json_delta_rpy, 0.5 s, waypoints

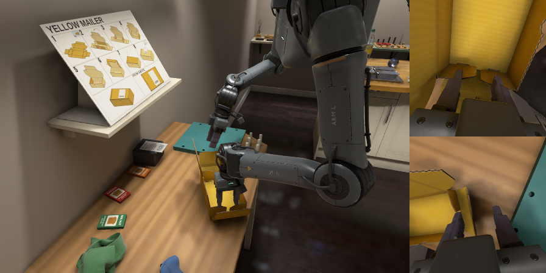R 303 -136 973, 29 16 -94, 31 -95 -7, 50. L 213 132 892, 1 0 -100, -95 -31 -1, 50. Base. Camera 195 824 1569, 12 -85 -51, -99 -14 0

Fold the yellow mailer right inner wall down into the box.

{"right": {"position": {"x": 34.5, "y": -45.2, "z": -72.7}, "rotation": {"roll": -2.7, "pitch": -3.6, "yaw": 0.1}}, "left": {"position": {"x": -2.8, "y": 1.2, "z": -9.4}, "rotation": {"roll": 0.1, "pitch": 1.1, "yaw": -0.1}, "grip": 0.55}, "base": {"forward": 0.1, "left": 0.0, "turn_left": 0.0}}
